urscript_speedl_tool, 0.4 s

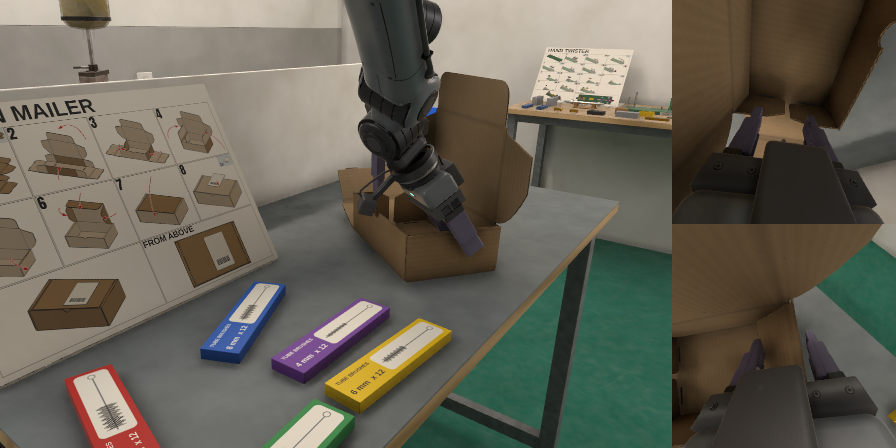R 189 294 761, 55 82 17, 30 0 -95, 60. L 113 269 962, 0 100 0, -96 0 -29, 60. Base. Camera 1099, 0 34 94, 100 -1 0

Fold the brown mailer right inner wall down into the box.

speedl(in_tool([-0.033, 0.027, 0.045, -0.01, 0.00, 0.00]), a=5) # right
rq_move(207) # right
speedl(in_tool([0.000, 0.000, 0.000, 0.00, 0.00, 0.00]), a=5) # left
rq_move(94) # left
set_base([0.000, 0.000, 0.000])
